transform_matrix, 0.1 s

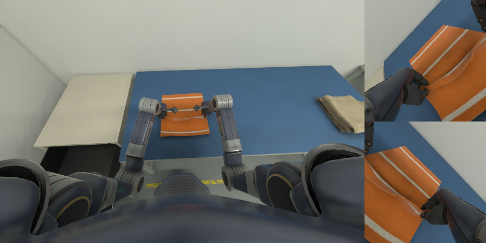R 495 -160 272, -15 -2 -99, 98 15 -15, 0, tips 13 43 125, 22 53 126, 2 50 126, -13 47 122, -27 49 110. L 490 89 273, -14 2 -99, -98 16 15, 0, tips 14 -49 121, 23 -60 127, 4 -57 126, -13 -49 121, -27 -52 109. Base. Head -3 60. Camera 100 -4 904, 49 -2 -87, -5 -100 0
right matrix: -0.150 0.978 -0.148 0.495 0.989 0.149 -0.017 -0.160 0.005 -0.149 -0.989 0.272; gripper: 0.000; thumb: 0.013 0.043 0.125; index: 0.022 0.053 0.126; middle: 0.002 0.050 0.126; ring: -0.013 0.047 0.122; little: -0.027 0.049 0.110
left matrix: -0.160 -0.977 -0.143 0.490 -0.987 0.158 0.024 0.089 -0.001 0.145 -0.989 0.273; gripper: 0.000; thumb: 0.014 -0.049 0.121; index: 0.023 -0.060 0.127; middle: 0.004 -0.057 0.126; ring: -0.013 -0.049 0.121; little: -0.027 -0.052 0.109
base: 0.000 0.000 0.000
head: -0.051 1.051

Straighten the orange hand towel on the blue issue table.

right matrix: -0.141 0.968 -0.210 0.504 0.990 0.138 -0.030 -0.160 0.000 -0.212 -0.977 0.256; thumb: 0.020 0.082 0.103; index: 0.018 0.029 0.115; middle: 0.005 0.038 0.119
left matrix: -0.151 -0.965 -0.213 0.499 -0.989 0.147 0.035 0.089 -0.002 0.216 -0.976 0.257; thumb: 0.020 -0.074 0.106; index: 0.019 -0.035 0.116; middle: 0.005 -0.045 0.120
